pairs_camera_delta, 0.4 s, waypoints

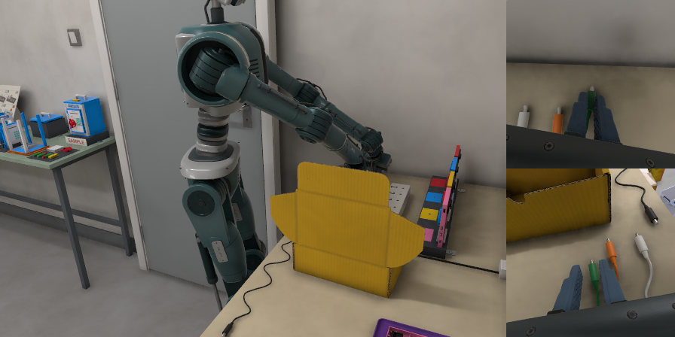R 276 157 1281, -32 87 -37, -88 -13 45, 24. L 478 15 1616, 32 53 79, 80 30 -52, 10. Base. Camera 676, -6 -92 -38

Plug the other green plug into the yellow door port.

R: position x=+1 y=+18 z=+7 rotation rx=+0.0 ry=+0.0 rz=-0.1 | L: position x=+0 y=+0 z=+0 grip=-10
